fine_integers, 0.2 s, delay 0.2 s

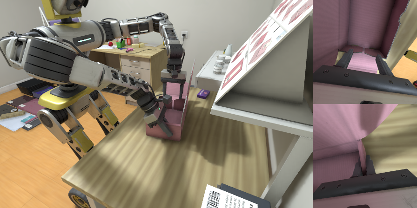R 519 -82 39, 58 6 -82, 13 -99 2, 10. L 462 128 84, 1 -8 -100, -100 -9 -1, 68. Base. Camera 666 -560 473, -33 79 -52, 92 38 -1
51932,-8151,3880,-29691,-2094,-9483,951,46201,12759,8393,22814,-20876,935,6768,0,0,0

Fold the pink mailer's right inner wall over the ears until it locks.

52136,-8617,2016,-30642,-2681,-9780,1389,46130,12957,6969,22877,-20853,787,6800,0,7,3
